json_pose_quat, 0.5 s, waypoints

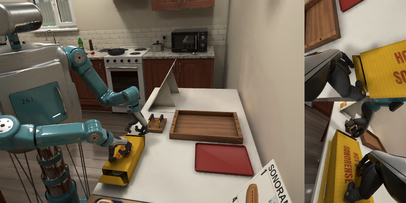R 425 172 60, 1 1 -100, 6 100 1, 29, tips 16 17 107, 16 77 107, 6 43 74. L 329 333 57, -27 -43 -86, -45 -73 51, 26, tips 15 -17 107, 17 -73 107, 6 -43 75. Base. Camera 1086 -250 670, -66 63 -41, 71 70 -7
{"right": {"position": [0.425, 0.172, 0.060], "rotation": [0.004, 0.032, 0.999, 0.003], "gripper": 0.029, "thumb": [0.016, 0.017, 0.107], "index": [0.016, 0.077, 0.107], "middle": [0.006, 0.043, 0.074]}, "left": {"position": [0.329, 0.333, 0.057], "rotation": [0.252, 0.928, -0.263, -0.072], "gripper": 0.026, "thumb": [0.015, -0.017, 0.107], "index": [0.017, -0.073, 0.107], "middle": [0.006, -0.043, 0.075]}, "base": [0.000, 0.000, 0.000]}

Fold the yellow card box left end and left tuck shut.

{"right": {"position": [0.425, 0.169, 0.049], "rotation": [0.002, 0.032, 0.999, -0.002], "gripper": 0.032, "thumb": [0.017, 0.014, 0.107], "index": [0.015, 0.081, 0.110], "middle": [0.006, 0.043, 0.075]}, "left": {"position": [0.329, 0.336, 0.047], "rotation": [0.109, 0.939, -0.325, -0.039], "gripper": 0.028, "thumb": [0.016, -0.017, 0.107], "index": [0.015, -0.078, 0.108], "middle": [0.007, -0.044, 0.074]}}
